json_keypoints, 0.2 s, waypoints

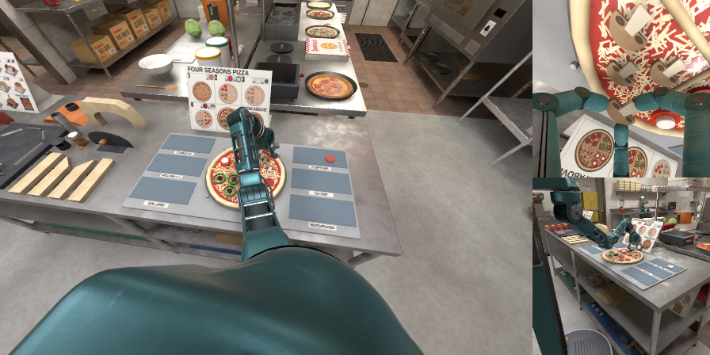R 589 286 65, 27 15 -95, -46 89 1, 36, tips 0 -26 135, 23 13 136, -23 13 136. Base. Head 25 55. Camera 95 31 650, 52 25 -82, 43 -90 0
{"arm": {"points": [557.0, 267.8, 179.7, 601.8, 261.1, 65.2, 576.0, 310.5, 65.7], "thumb": [0.0, -25.7, 135.5], "index": [22.8, 13.1, 136.1], "middle": [-22.8, 13.2, 136.1]}, "base": [0.0, 0.0, 0.000], "head": [0.441, 0.959]}

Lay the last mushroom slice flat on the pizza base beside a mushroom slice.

{"arm": {"points": [572.6, 297.5, 168.7, 599.7, 289.9, 50.2, 574.5, 321.9, 49.4], "thumb": [0.0, -24.3, 134.7], "index": [19.7, 10.1, 133.8], "middle": [-19.4, 12.1, 134.1]}}
